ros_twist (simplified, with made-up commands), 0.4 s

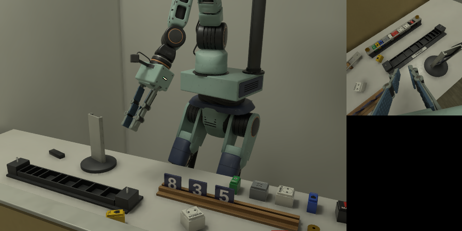R 535 64 189, 58 -8 -81, -15 -99 -1, 28. Base. Camera 1156 740 515, -73 -61 -32, -64 77 0

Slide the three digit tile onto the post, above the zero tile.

twist: {linear: {x: -0.007, y: 0.063, z: -0.019}, angular: {x: -0.03, y: 0.00, z: 0.70}}
gripper: {position: 0.028}
cmd_vel: {linear: {x: 0.000, y: 0.000}, angular: {z: 0.000}}
